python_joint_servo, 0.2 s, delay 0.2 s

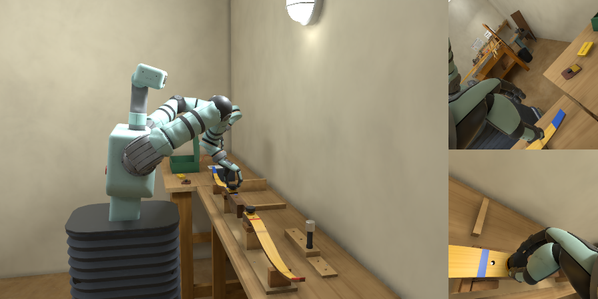R joints 128 15 -105 101 -119 97 -69, 414 57 137, -1 0 -100, 83 -56 -1, 26, tips 12 19 104, 19 57 105, 3 59 105. L joints 116 83 -120 78 -119 149 -54, 409 476 217, 1 0 -100, 100 -1 1, 58, tips 13 -4 105, 17 -74 105, 3 -75 106. Torso joints 249. Base. Camera 88 -1505 583, 18 97 -18, 98 -19 -1
right.servo_j([2.232, 0.269, -1.832, 1.756, -2.081, 1.689, -1.196])
right.gripper.move(0.026)
right.move_thumb(0.012, 0.019, 0.104)
right.move_index(0.019, 0.057, 0.105)
right.move_middle(0.003, 0.059, 0.105)
left.servo_j([2.023, 1.449, -2.097, 1.358, -2.082, 2.598, -0.937])
left.gripper.move(0.058)
left.move_thumb(0.013, -0.004, 0.105)
left.move_index(0.017, -0.074, 0.105)
left.move_middle(0.003, -0.075, 0.106)
torso.move(0.249)
base.move(0.000, 0.000, 0.000)

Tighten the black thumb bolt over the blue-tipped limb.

right.servo_j([2.187, 0.101, -1.866, 1.323, -1.797, 2.074, -0.955])
right.gripper.move(0.011)
right.move_thumb(0.015, 0.041, 0.097)
right.move_index(0.017, 0.044, 0.101)
right.move_middle(0.003, 0.051, 0.102)
left.servo_j([2.024, 1.450, -2.097, 1.361, -2.082, 2.599, -0.936])
